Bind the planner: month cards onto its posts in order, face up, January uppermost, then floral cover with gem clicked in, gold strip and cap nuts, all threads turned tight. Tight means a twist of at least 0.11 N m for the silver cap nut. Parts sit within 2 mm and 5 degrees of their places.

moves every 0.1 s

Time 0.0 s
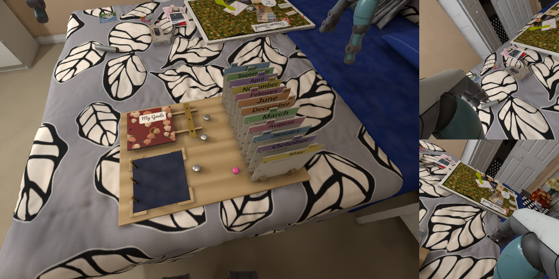C559 R584570371499600500493500600119t521486652i530630654m506630655e648581273 L406551381500600500506500400119t522514652i530370654m506370654e354563278 E496558

hold
hold
Ri501500500m501500500
Ri503500500m502500500
Rm503500500
Ri503501500
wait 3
R500499500i500497501
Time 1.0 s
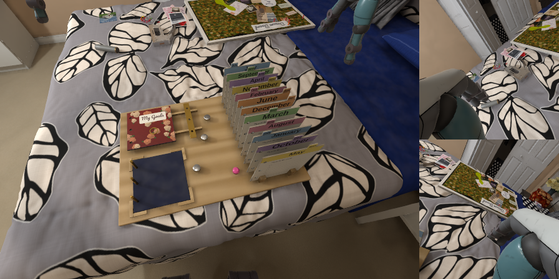C559 R584570371499600500493500600119t521486652i534630654m509630655e648581273 L406551381500600500506500400119t522514652i530370654m506370654e354563278 E496558

R500495500t500503501i500494501m500496500
R500491500t500507501i500491501m500493500
R500493500t500510501i500490500m500490500
Rt500511501i500490500m500489500
Rt500510500i500490500m500489500
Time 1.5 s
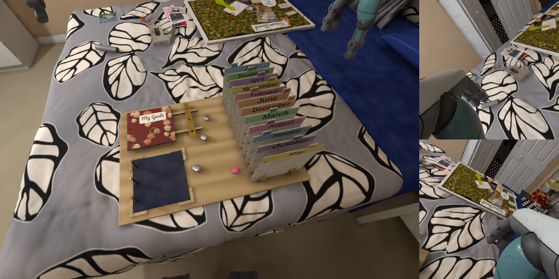C559 R584568371499600500493500600101t522497653i534617655m509620654e647580274 L406551381500600500506500400119t522514652i530370654m506370654e354563278 E496558

Rt500511500i500490500m500489500
R500499500t500511500i500489500m500489500
R500494500t500511500i500489500m500489500e500495500 L500494500e504501503
R500486500t500511500i500489500m500489500e499488500 L500485499e509499505
R500477500t500510500i500489500m500489500e498481500 L500476499e513494507
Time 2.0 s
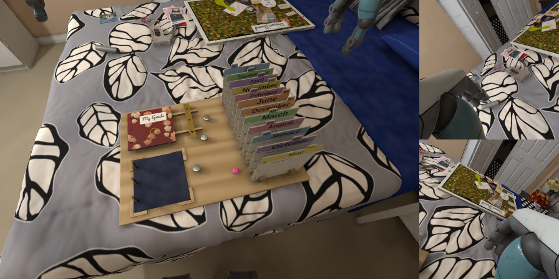C559 R584567372499600500493500600068t522513653i534600655m509603655e647580274 L407550381500600500505500400119t522514652i530370654m506370654e355565279 E496558

R500473499t500509500i500489500m500489500e498477500 L500473499e513489507
R500473499t500509500i500489500m500489500e498477500 L501474500e512487507
R500478500t500509500i500489500m500489500e498479499 L500478501e511488505
R500486501t500510500i500489500m500489500e499483497 L500486501e510492502
R500495501t500510500i500489500m500489500 L500496501e508500501
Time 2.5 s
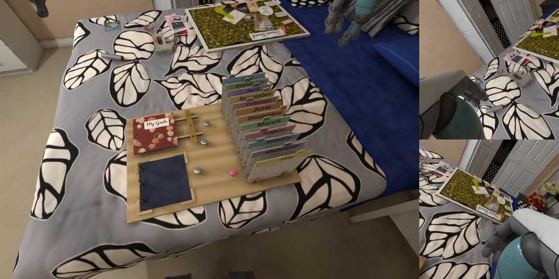C559 R584567375499600500493500600037t521527654i534583655m509585655e646581277 L406550384500600501506501400119t522514652i530370654m506370654e361571285 E496558

Rt500511500i500494500m500489500 Le504502501
Rt500511500i500494500m500495500
Rt500510500m500495500
R500499500t501509497i499492498m500494498
Rt500501500i500498500m500498500
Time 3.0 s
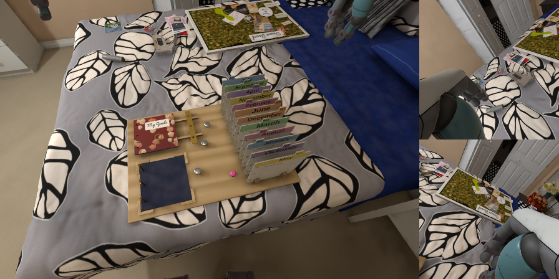C559 R584568375499600500493500600010t522542653i534573655m509574654e646581277 L406551384500600500506500400119t522514652i530370654m506370654e362573285 E496558

Rt500502499i500499499m500499499 B497502506
Rt501513496i499495498m500495498 B492504516
Rt499499500i500501500m500501500 B485508529
Rt500501500i500499500m500499500 B479511541
Rt499493503i501504502m500503502 B473514552
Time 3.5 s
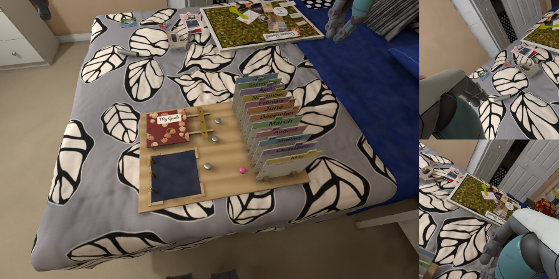C559 R584568375499600500493500600004t522546652i533571654m509572653e645581277 L406551384499600500506500400119t522514652i530370654m506370654e362573285 E496558

B469516562
B465517569
Rt500499500i500501500 B461518575
B459519580
B457520583
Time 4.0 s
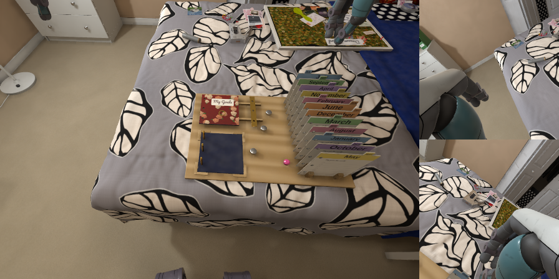C559 R584568375499600500493500600009t521543653i534573655m509573655e646581277 L406551384500600500506500400119t522514652i530370654m506370654e362573285 E496558

B457520583
B458520581
B460519578
B463518574
B466516567
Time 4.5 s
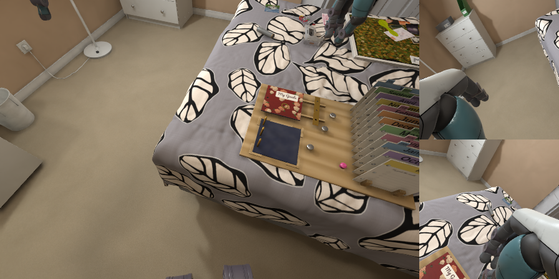C559 R584568375500600500493500600009t521543653i534573655m509573655e646581278 L406551384500600500506500400119t522514652i530370654m506370654e362573285 E496558

B471514558
B476512548
B482510537
B488507525
B494504512
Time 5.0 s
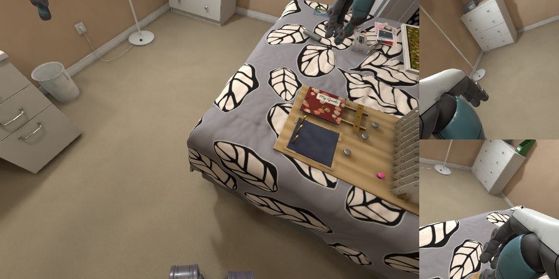C558 R584568375500600500493500600009t521543653i534573655m509573655e646581278 L406551384500600501506501400119t522514652i530370654m506370654e362573286 E496558

hold
hold
hold
hold
hold
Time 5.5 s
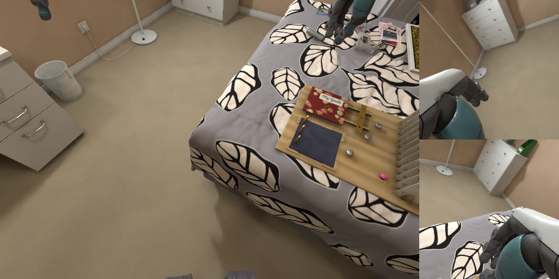C559 R584568375499600500493500600009t521543653i534573655m509573655e646581277 L406551384500600500506500400119t522514652i530370654m506370654e362573285 E496558

E496499
E479495
E449488
E414480
E383472
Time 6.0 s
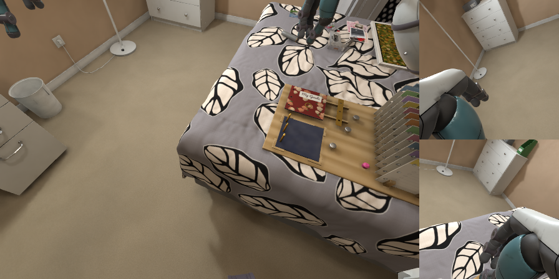C556 R561569386499600500478500597009t521543653i534573655m509573655e637582299 L384552367500600500521500402119t522514652i530370654m506370654e356573262 E487556

E363468
E357466
E367469
E390474
E425482
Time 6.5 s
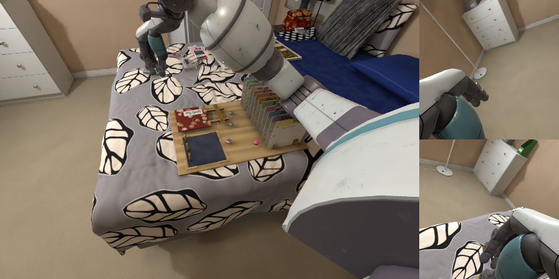C548 R458572390499600500425500566009t521543653i534573655m509573655e571585365 L327555271500600500575500434119t522514652i530370654m506370654e365576170 E451548

hold
hold
hold
hold
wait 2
R501499500
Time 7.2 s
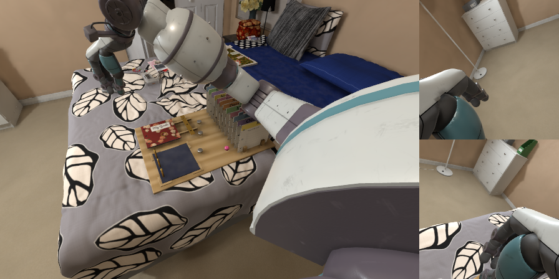C545 R428572379499600500413500549009t521543653i534573655m509573655e543586376 L322556236500600500586500450119t522514652i530370654m506370654e380577144 E440545

R508495502502497501500
R519489505504493503500
R534481510506488505500
R545476513508484505500
R550476514511483505500e556494493
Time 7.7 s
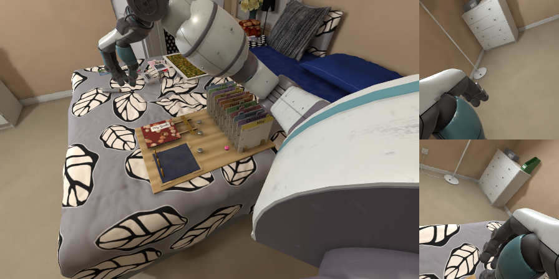C545 R439566382493599508407491535009t521543653i534573655m509573655e560581377 L322556236500600500586500450119t522514652i530370654m506370654e380577144 E440545

R550479514511484504500e536518485
R552484514512484502500e527527481
R557486513514482499500e529522481
R561488510514478496500e529516483
R559491504512472492500e522507489
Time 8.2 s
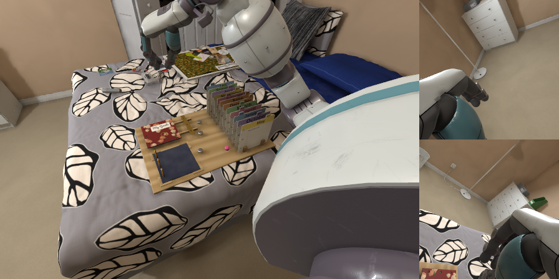C545 R467557390484595527401483501010t521543653i534573655m509573655e577591368 L322556236500600500586500450119t522514652i530370654m506370654e380577144 E440545

R548497498506469488500
R530504492496468485500e522469507
R514510490484472484500e519453514
R504513492474480485500e515450515
R500515498467490487500e506459513
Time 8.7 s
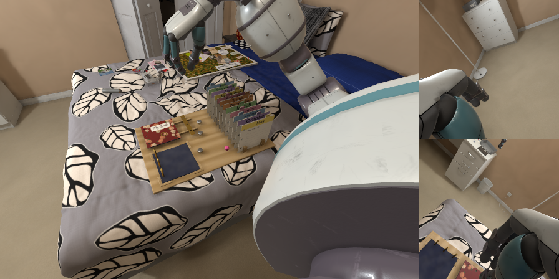C545 R481559385493599509411499454010t521543653i534573655m509573655e586578370 L322555236500600500586500450119t522514652i530370654m506370654e380577144 E440545

R499514508464501489500
R499512517464509491500
R499510525466516495500
R501509531468521498500
R506510536470525500500
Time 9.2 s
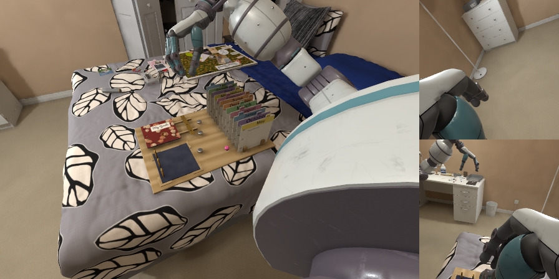C545 R481564392500587450405485474010t521543653i534573655m509573655e585574372 L322556236500600500586500450119t522514652i530370654m506370654e380577144 E440545

R512511540473526502500
R520513543475527504500
R529516544475528506500
R541520544476529507500
R551523542478529508500
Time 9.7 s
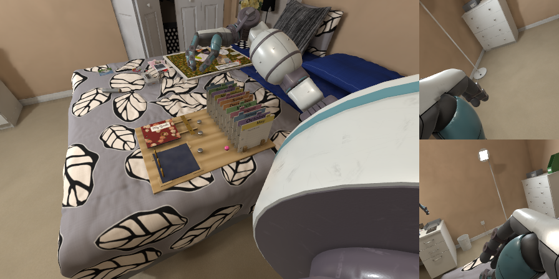C545 R492569413463554424407478529010t521543653i534573655m509573655e590594361 L322556235500600500586500450119t522514652i530370654m506370654e380577144 E440545

R559525537480527508500e522539461
R562527531482525507500e523534460
R565529525484523506500e522531459
R566531519485522506500e520529458
R566531514486521506500
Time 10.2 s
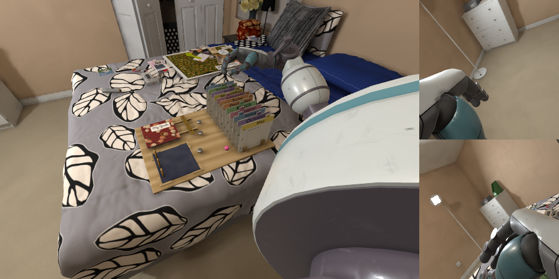C545 R518580428430526434429483569010t521543653i534573655m509573655e601611340 L322555236500600500586500450119t522514652i530370654m506370654e380577144 E440545

R566531510486520505500
R567532506487518505500
R563536502489517504500
R554544499490515504500
R538551496492512503500
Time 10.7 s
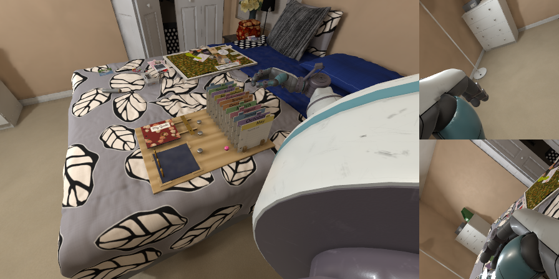C545 R552599433409504459459498591010t521543653i534573655m509573655e607622320 L322556236500600500586500450119t522514652i530370654m506370654e380577144 E440545

R515554495
R498549494499502500500
R492536495
R495522497
R498509498
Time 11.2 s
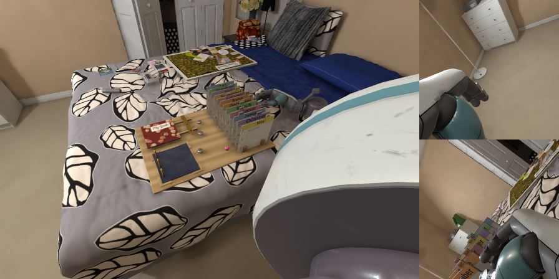C545 R555619431406500465465501594010t521543653i534573655m509573655e603629313 L322556236500600500586500450119t522514652i530370654m506370654e380577144 E440545

hold
hold
hold
R491499499499501500500
R484498497498502500500e500505492
